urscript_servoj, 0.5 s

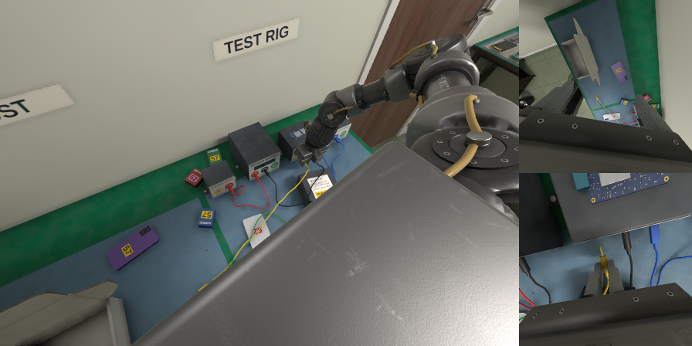R joints 66 67 -111 96 -38 -19 123, 409 -503 48, 16 -2 -99, -17 -99 -1, 11. L joints 137 35 -124 112 -72 33 -150, 480 279 482, 0 0 -100, 76 -65 0, 110. Torso joints 887. Base. Camera 105 -44 770, 43 -34 -84, -62 -79 0
servoj([1.1435, 1.1729, -1.9455, 1.6788, -0.6685, -0.3254, 2.1462]) # right
rq_move(230) # right
servoj([2.3857, 0.6034, -2.1615, 1.9492, -1.2565, 0.5710, -2.6104]) # left
rq_move(0) # left
set_torso([0.887])
set_base([0.000, 0.000, 0.0000])

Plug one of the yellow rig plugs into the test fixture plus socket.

servoj([1.1341, 1.1576, -1.9442, 1.6535, -0.6583, -0.3208, 2.1381]) # right
rq_move(254) # right
servoj([2.3843, 0.6021, -2.1626, 1.9459, -1.2565, 0.5715, -2.6129]) # left
set_base([0.000, 0.000, -0.0002])
